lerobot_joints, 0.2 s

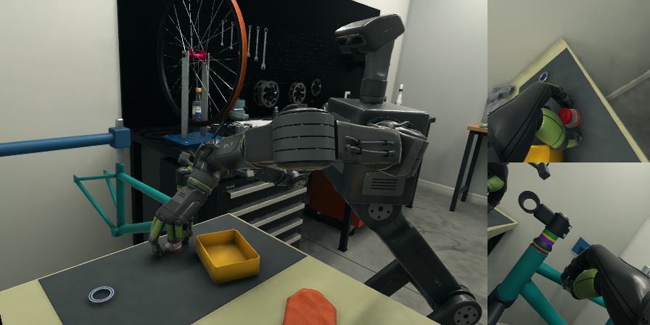R joints 13 31 -28 117 -164 29 -160, 526 -93 18, 62 36 -70, 61 33 72, 0, tips 15 42 124, 21 52 125, 4 50 125, -12 51 122, -28 53 109. L joints 104 39 -117 107 59 -84 116, 519 224 14, 1 0 -100, -74 -67 -1, 51, tips 15 -14 124, 24 -79 125, 7 -80 125, -10 -40 62, -22 -39 56. Torso joints 350. Base. Camera 414 896 414, -6 -96 -28, -100 4 6
{"right_j1.pos": 13.3, "right_j2.pos": 31.3, "right_j3.pos": -27.6, "right_j4.pos": 116.8, "right_j5.pos": -163.9, "right_j6.pos": 28.9, "right_j7.pos": -160.4, "right_grip.pos": 0, "right_thumb_x.pos": 14.6, "right_thumb_y.pos": 42.0, "right_thumb_z.pos": 123.5, "right_index_x.pos": 21.3, "right_index_y.pos": 51.7, "right_index_z.pos": 125.5, "right_middle_x.pos": 4.3, "right_middle_y.pos": 50.1, "right_middle_z.pos": 125.1, "right_ring_x.pos": -12.3, "right_ring_y.pos": 51.1, "right_ring_z.pos": 121.8, "right_little_x.pos": -27.8, "right_little_y.pos": 52.8, "right_little_z.pos": 109.4, "left_j1.pos": 103.8, "left_j2.pos": 39.0, "left_j3.pos": -116.9, "left_j4.pos": 107.2, "left_j5.pos": 59.3, "left_j6.pos": -83.5, "left_j7.pos": 115.6, "left_grip.pos": 53, "left_thumb_x.pos": 15.1, "left_thumb_y.pos": -13.7, "left_thumb_z.pos": 124.0, "left_index_x.pos": 23.5, "left_index_y.pos": -79.0, "left_index_z.pos": 125.1, "left_middle_x.pos": 6.5, "left_middle_y.pos": -80.3, "left_middle_z.pos": 124.5, "left_ring_x.pos": -9.7, "left_ring_y.pos": -40.3, "left_ring_z.pos": 62.3, "left_little_x.pos": -21.7, "left_little_y.pos": -39.3, "left_little_z.pos": 55.8, "t1.pos": 350.3, "forward.pos": 0.0, "left.pos": 0.0, "turn_left.pos": 0.0}

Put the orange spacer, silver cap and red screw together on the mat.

{"right_j1.pos": 13.3, "right_j2.pos": 31.3, "right_j3.pos": -27.6, "right_j4.pos": 116.8, "right_j5.pos": -163.9, "right_j6.pos": 28.9, "right_j7.pos": -160.4, "right_grip.pos": 0, "right_thumb_x.pos": 15.3, "right_thumb_y.pos": 44.6, "right_thumb_z.pos": 123.3, "right_index_x.pos": 21.5, "right_index_y.pos": 49.5, "right_index_z.pos": 124.6, "right_middle_x.pos": 4.4, "right_middle_y.pos": 49.4, "right_middle_z.pos": 124.7, "right_ring_x.pos": -12.3, "right_ring_y.pos": 51.2, "right_ring_z.pos": 121.8, "right_little_x.pos": -27.6, "right_little_y.pos": 53.5, "right_little_z.pos": 109.4, "left_j1.pos": 103.7, "left_j2.pos": 39.0, "left_j3.pos": -116.9, "left_j4.pos": 107.2, "left_j5.pos": 59.3, "left_j6.pos": -83.5, "left_j7.pos": 115.7, "left_grip.pos": 53, "left_thumb_x.pos": 15.2, "left_thumb_y.pos": -16.3, "left_thumb_z.pos": 124.5, "left_index_x.pos": 23.6, "left_index_y.pos": -77.9, "left_index_z.pos": 125.2, "left_middle_x.pos": 6.6, "left_middle_y.pos": -80.3, "left_middle_z.pos": 124.9, "left_ring_x.pos": -9.8, "left_ring_y.pos": -40.1, "left_ring_z.pos": 64.8, "left_little_x.pos": -21.0, "left_little_y.pos": -39.1, "left_little_z.pos": 58.6, "t1.pos": 350.3, "forward.pos": -0.2, "left.pos": -0.1, "turn_left.pos": 0.0}
